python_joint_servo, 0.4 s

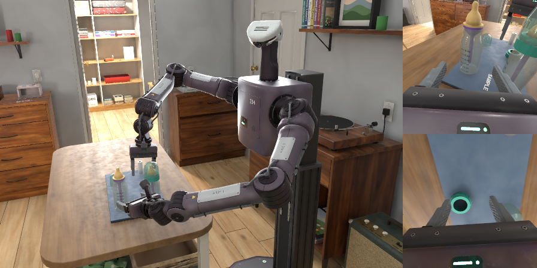R joints 111 39 -122 97 -67 10 -118, 519 -214 89, 9 0 -100, 99 -9 9, 73. L joints 56 40 -80 78 -10 30 -123, 605 0 86, 32 -93 -21, -95 -32 0, 88. Torso joints 681. Base. Camera 739 1116 698, -33 -89 -32, -94 35 -3
right.servo_j([1.932, 0.674, -2.121, 1.692, -1.177, 0.166, -2.065])
right.gripper.move(0.073)
left.servo_j([0.981, 0.702, -1.400, 1.368, -0.177, 0.517, -2.154])
left.gripper.move(0.088)
torso.move(0.681)
base.move(0.000, 0.000, 0.000)

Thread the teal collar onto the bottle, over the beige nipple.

right.servo_j([1.916, 0.713, -2.189, 1.694, -1.160, 0.208, -2.360])
left.servo_j([0.981, 0.703, -1.399, 1.368, -0.177, 0.518, -2.154])
